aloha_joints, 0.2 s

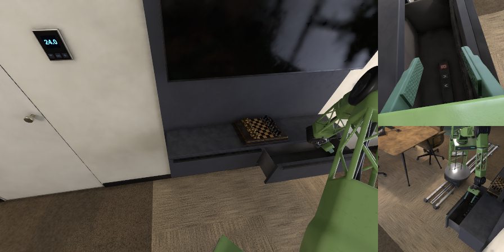R joints -1 58 96 68 -35 147, 1052 -112 230, 56 -52 -64, -67 -74 1, 65. Torso joints 608. Camera 6 245 997, 59 44 -68, 60 -80 0
[-0.017, 1.014, 1.668, 1.190, -0.613, 2.562, 0.63, 0.608]

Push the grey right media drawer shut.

[0.033, 0.972, 1.766, 0.958, -0.628, 2.643, 1.00, 0.608]
